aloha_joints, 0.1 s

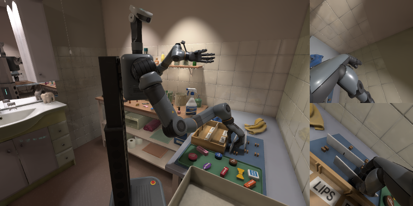R joints 20 23 -32 87 0 -82 74, 599 -218 53, -7 7 -99, 78 -62 -10, 13, tips 17 32 123, 25 61 125, 6 61 125, -14 62 121. L joints 39 62 -10 137 -146 64 -21, 532 66 568, 59 -79 14, -79 -54 30, 96, tips 17 13 122, 29 -106 123, 6 -107 125, -18 -107 121. Torso joints 763. Base. Camera 32 -875 552, 13 94 -32, 99 -14 -1
[0.682, 1.089, -0.172, 2.395, -2.556, 1.114, -0.372, 1.00, 0.017, 0.013, 0.122, 0.029, -0.106, 0.123, 0.006, -0.107, 0.125, -0.018, -0.107, 0.121, 0.349, 0.396, -0.554, 1.524, 0.000, -1.433, 1.295, 0.13, 0.017, 0.032, 0.123, 0.025, 0.061, 0.125, 0.006, 0.061, 0.125, -0.014, 0.062, 0.121, 0.763, 0.000, 0.000, 0.000]

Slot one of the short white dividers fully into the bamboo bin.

[0.681, 1.089, -0.172, 2.395, -2.556, 1.113, -0.372, 1.00, 0.017, 0.013, 0.122, 0.029, -0.106, 0.124, 0.006, -0.107, 0.125, -0.018, -0.107, 0.121, 0.348, 0.396, -0.554, 1.523, -0.001, -1.432, 1.296, 0.11, 0.017, 0.033, 0.124, 0.025, 0.058, 0.125, 0.006, 0.058, 0.125, -0.014, 0.059, 0.121, 0.763, 0.000, 0.000, 0.000]
